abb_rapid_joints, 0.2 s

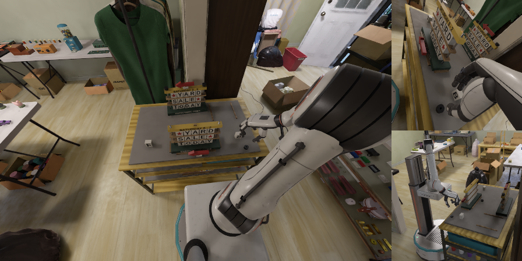R joints 50 12 122 26 69 -143, 420 -220 149, 1 1 -100, 71 71 1, 48, tips 21 31 176, 33 101 178, 9 102 178, -14 57 94, -30 56 85. Torso joints 540. Base. Head -6 53. Camera 14 147 798, 60 -6 -80, -11 -99 0
MoveAbsJ [49.9,12.0,122.4,26.1,69.3,-142.9], vmax, fine, tool0;
g_MoveTo 48.5;
Set_thumb [20.8,31.5,176.4];
Set_index [33.4,101.0,178.0];
Set_middle [9.4,101.6,178.1];
Set_ring [-13.7,57.2,93.8];
Set_little [-30.1,55.6,84.6];
Set_torso [539.6];
Set_base [0.0,0.0,0.0];
Set_head [-6.2,53.0];

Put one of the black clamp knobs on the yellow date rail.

MoveAbsJ [50.9,17.8,120.7,26.3,67.5,-147.2], vmax, fine, tool0;
Set_thumb [20.9,31.3,176.4];
Set_ring [-13.7,57.3,94.0];
Set_little [-30.5,55.5,84.7];
Set_base [0.0,0.2,0.0];
